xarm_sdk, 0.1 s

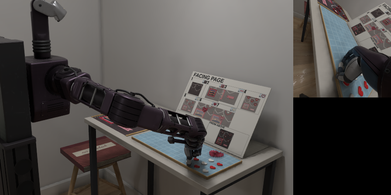R 367 -466 11, 1 1 -100, 78 63 2, 8, tips 15 24 90, 15 53 91, 5 37 57, -8 34 51, -18 33 47. Base. Camera -481 -1122 564, 67 69 -27, 72 -69 1
arm.set_servo_cartesian([367.3, -466.3, 10.7, 179.0, 0.0, 129.0])
arm.set_gripper_position(86)
arm.move_thumb(14.5, 24.1, 90.5)
arm.move_index(14.9, 53.0, 91.2)
arm.move_middle(5.5, 36.7, 57.2)
arm.move_ring(-7.9, 33.8, 51.4)
arm.move_little(-17.9, 33.1, 46.9)
base.move(0.0, 0.0, 0.0)

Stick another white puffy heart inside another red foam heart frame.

arm.set_servo_cartesian([367.8, -466.3, 14.2, 178.9, 0.0, 129.0])
arm.set_gripper_position(0)
arm.move_thumb(14.6, 26.9, 89.4)
arm.move_index(15.6, 48.5, 89.8)
arm.move_middle(5.5, 36.6, 55.6)
arm.move_ring(-7.9, 34.2, 49.7)
arm.move_little(-16.9, 33.1, 45.8)
